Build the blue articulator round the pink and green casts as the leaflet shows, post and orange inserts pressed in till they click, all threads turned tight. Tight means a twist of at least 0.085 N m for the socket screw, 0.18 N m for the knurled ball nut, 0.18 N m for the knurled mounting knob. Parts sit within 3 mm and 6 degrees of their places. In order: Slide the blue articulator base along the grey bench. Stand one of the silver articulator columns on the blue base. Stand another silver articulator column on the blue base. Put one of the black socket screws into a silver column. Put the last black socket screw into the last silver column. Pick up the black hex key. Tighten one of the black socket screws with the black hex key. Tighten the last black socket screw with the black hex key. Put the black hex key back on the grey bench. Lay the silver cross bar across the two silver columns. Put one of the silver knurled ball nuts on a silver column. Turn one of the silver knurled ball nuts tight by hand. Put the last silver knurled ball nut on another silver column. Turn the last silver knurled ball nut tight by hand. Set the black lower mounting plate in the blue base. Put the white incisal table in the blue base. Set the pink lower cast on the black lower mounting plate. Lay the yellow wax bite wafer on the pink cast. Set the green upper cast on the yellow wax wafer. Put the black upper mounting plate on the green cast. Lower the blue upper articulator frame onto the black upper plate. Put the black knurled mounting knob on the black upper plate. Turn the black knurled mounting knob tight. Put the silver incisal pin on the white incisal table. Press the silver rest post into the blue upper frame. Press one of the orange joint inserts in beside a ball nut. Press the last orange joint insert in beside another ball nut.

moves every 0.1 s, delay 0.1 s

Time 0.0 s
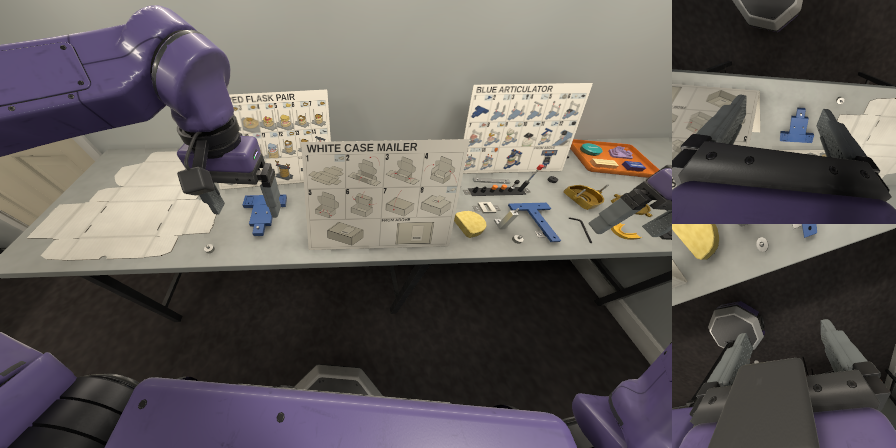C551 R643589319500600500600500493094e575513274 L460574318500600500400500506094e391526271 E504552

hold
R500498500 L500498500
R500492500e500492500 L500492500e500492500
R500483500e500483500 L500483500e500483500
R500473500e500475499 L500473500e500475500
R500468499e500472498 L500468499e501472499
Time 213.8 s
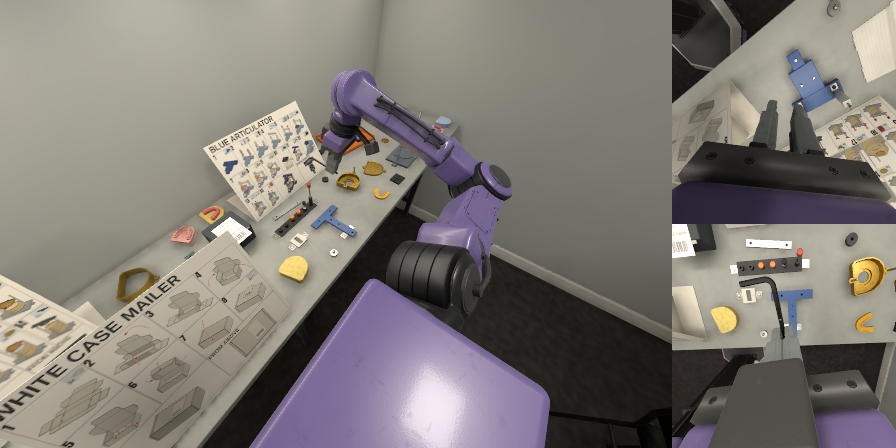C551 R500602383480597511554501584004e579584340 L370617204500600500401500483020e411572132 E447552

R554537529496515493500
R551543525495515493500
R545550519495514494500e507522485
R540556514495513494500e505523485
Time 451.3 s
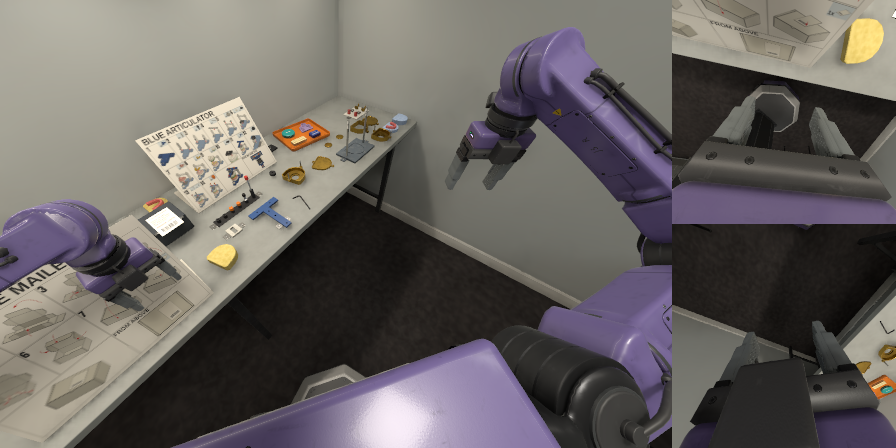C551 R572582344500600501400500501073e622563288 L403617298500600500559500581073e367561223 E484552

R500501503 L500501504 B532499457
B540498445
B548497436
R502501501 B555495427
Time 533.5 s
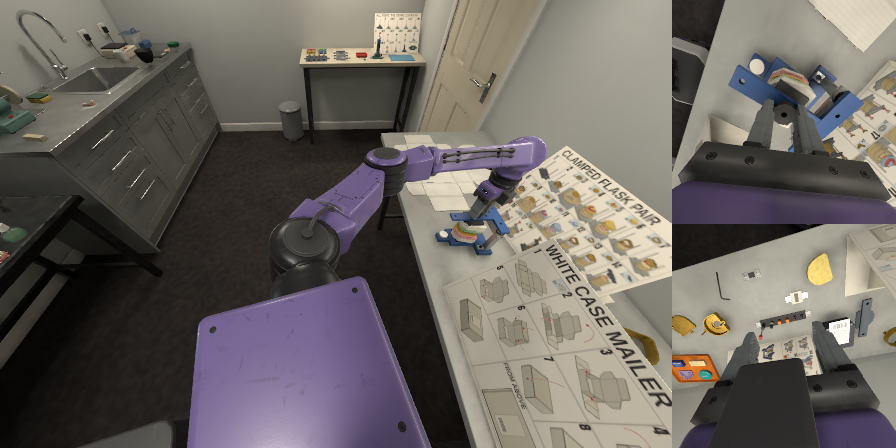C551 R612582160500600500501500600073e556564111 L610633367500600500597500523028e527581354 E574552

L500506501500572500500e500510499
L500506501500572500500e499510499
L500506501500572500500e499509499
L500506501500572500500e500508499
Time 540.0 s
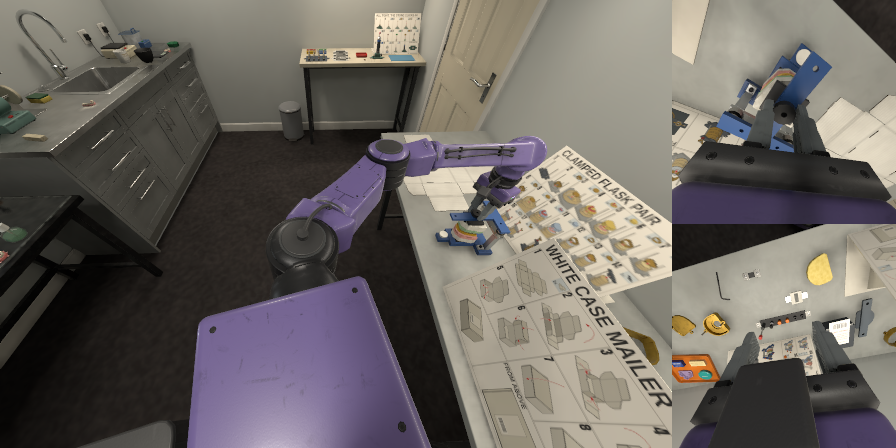C551 R612581161500600500501500600073e556564111 L610632367500600500478500598028e527576354 E574552

L500506501501572500500
L500506501501573501500
L500506501501572501500e499507499
L500506501501572501500e500509499
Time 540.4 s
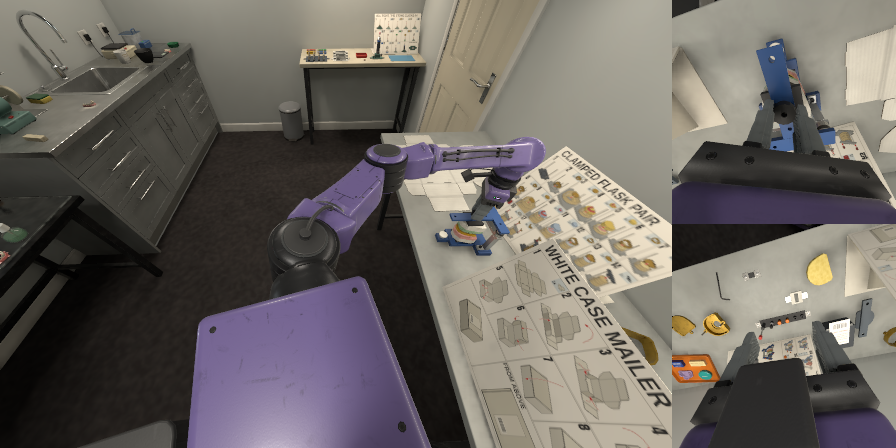C551 R612582161500600500501500600073e556564111 L610633367501600500557500582028e527579354 E574552

L500506501500572501500e500511498
L500506501500572501500e501509498
L500506501500572500500e500509499
L500506501500572500500e498509499
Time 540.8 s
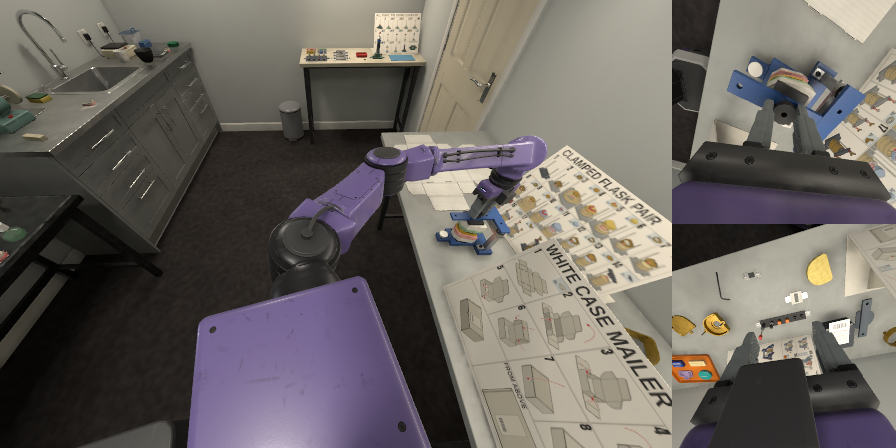C551 R612581161500600500501500600073e556564111 L610632367500600500599500514028e528581354 E574552

L500506501500572500500
L500506501500572500500
L500506501500572500500e500508499
L500506501500572500500e499509499
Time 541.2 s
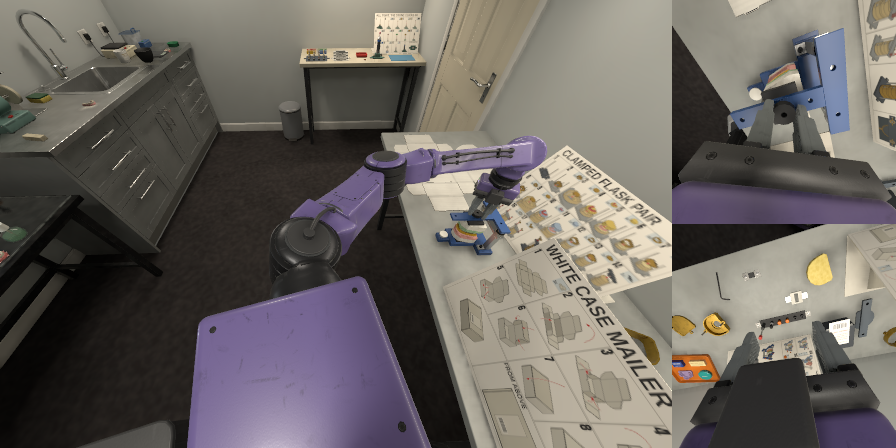C551 R612581161500600500501500600073e556564111 L610632367500600500577500436028e528582353 E574552

L500506501500569500500e499508499
L500506501500549500500e500507499
L500506501500527500500e499503500
Le500503500
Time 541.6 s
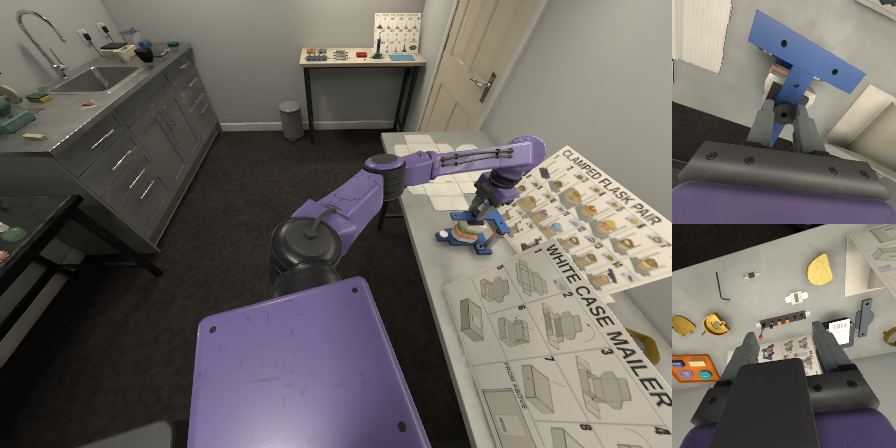C551 R612581161500600500501500600073e556564111 L610632367500600500521500402028e528584353 E574552

hold
hold
L500506501500512501500
L500506501500521501500
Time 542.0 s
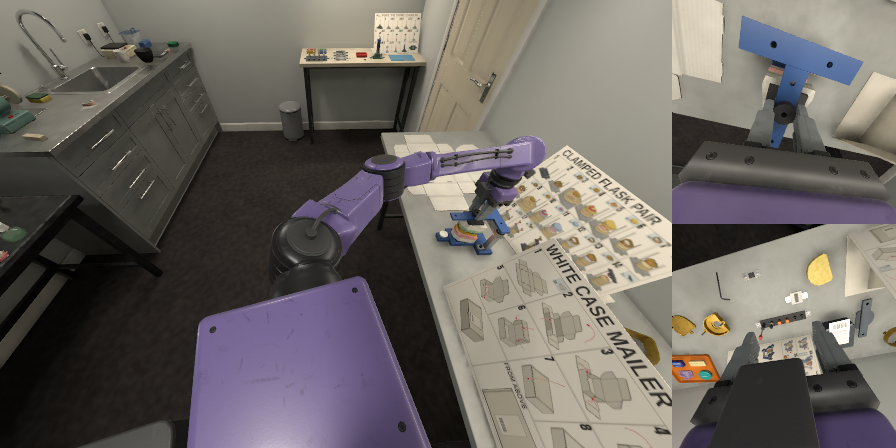C551 R612581161500600500501500600073e556564111 L610632367501600500513500401028e528584353 E574552

L500506501500520501500
L500506501500512500500
hold
hold
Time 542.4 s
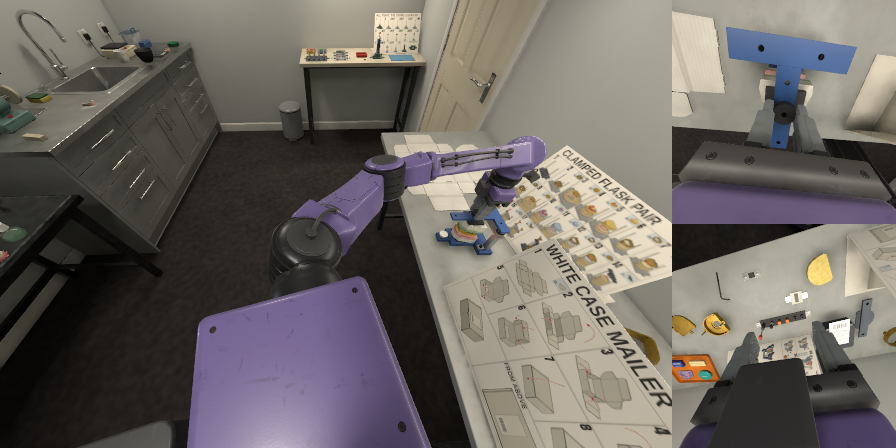C551 R612581161500600500501500600073e556564111 L610632367500600500495500400028e528584353 E574552

hold
L500503501
L500501501500499501511
L500500501500490501500
L500500501500477500500e500500500
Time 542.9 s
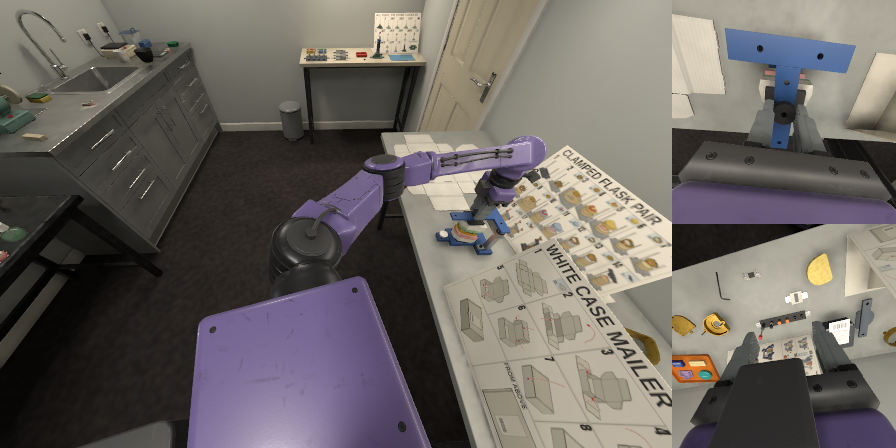C551 R612581160500600500501500600073e555564110 L610632367500600500497500400039e527584353 E574552

L500499500500459500500
L499499499500444500500
L499500500500434500500e499494502
L500500500500430500500
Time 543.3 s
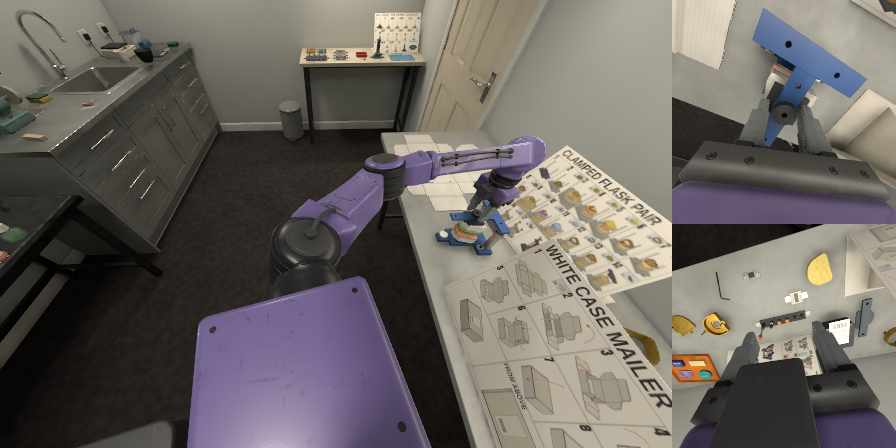C551 R612581160500600500501500600073e555564110 L610632367500600500551500414039e527582353 E574552

L500500501500429500500e499497501
L500499500500429500500
L500500500500429500500
L500500500500429500500e498493501
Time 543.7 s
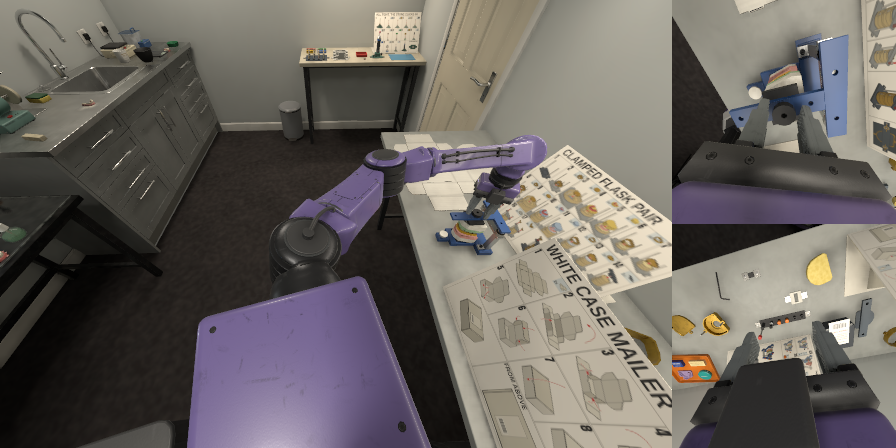C551 R612581160500600500501500600073e555563110 L610632367500600500598500479039e527580353 E574552

L500500500500429500500
L500500500500429500500e499497500
L500500500500429500500
L499500500500429500500
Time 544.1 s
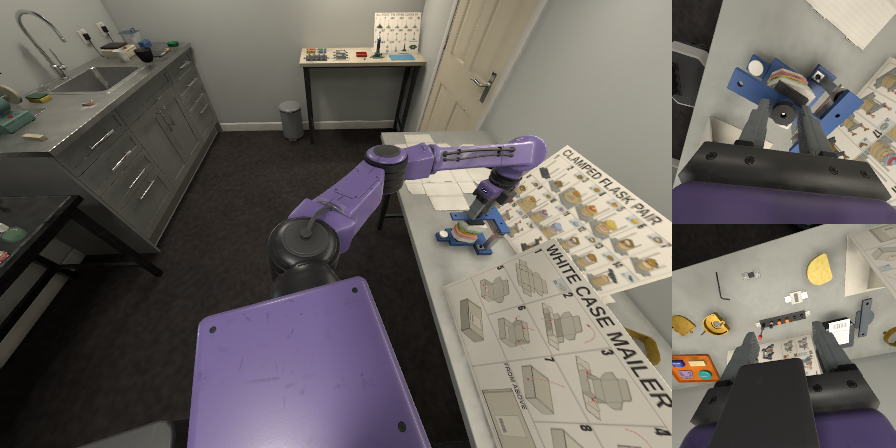C551 R612581160500600500501500600073e555564110 L610633367500600500581500558039e527579354 E574552

L499500500500429500500e501495501
L500499500500429500500
L500500500500429500500
L500500500500429500500e500494500
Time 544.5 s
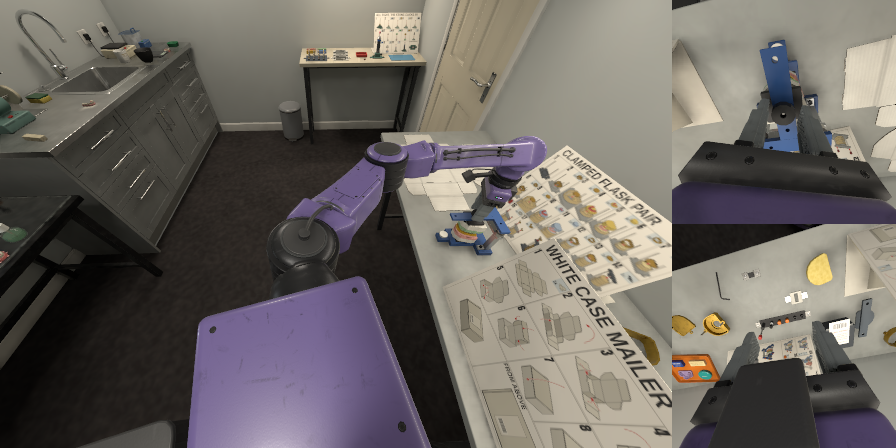C551 R612581160500600500501500600073e555564110 L610632367500600500512500599039e527577354 E574552

L500500500500429500500
L500500500500429500500
L500500500500429499500e501495501
L500500500500429499500
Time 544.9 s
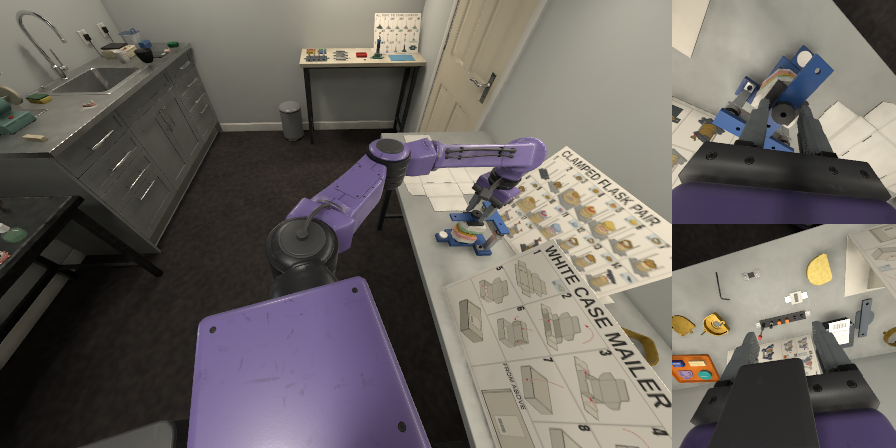C551 R612582160500600500501500600073e555564110 L610633367500600501435499576039e527575354 E574552

L500500499500429499500
L500499500500429500500e500492500
L499499500500430500500
L500500500499432500500
